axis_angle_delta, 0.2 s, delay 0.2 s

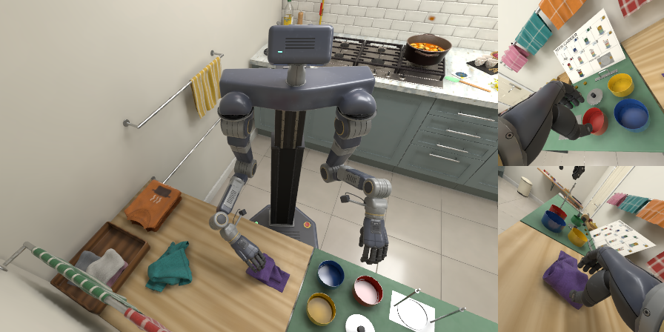R 421 -134 847, 21 28 -94, 55 76 35, 50, tips 15 14 124, 21 79 126, 4 79 126, -12 79 121, -28 81 109. L 429 253 1002, 18 -2 -98, -98 8 -18, 47, tips 15 -16 125, 21 -78 125, 4 -78 125, -13 -78 122, -28 -80 109. Base. Camera 819 -77 1899, -66 -9 -75, -7 100 -6

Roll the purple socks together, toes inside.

right position: -0.3 -0.3 -1.6; rotation: 0.72 -0.55 -0.43 5.0; gripper: 5.0; thumb: 0.0 0.0 0.0; index: 0.0 0.0 0.0; middle: 0.0 0.0 0.0; ring: 0.0 0.0 0.0; little: 0.0 0.0 0.0
left position: 0.0 0.0 0.0; rotation: -0.21 -0.98 0.02 0.1; gripper: 4.7; thumb: 0.0 0.1 0.0; index: 0.0 0.0 0.0; middle: 0.0 0.0 0.0; ring: 0.0 0.1 -0.1; little: -0.1 0.1 0.0
base: 0.0 0.0 0.0
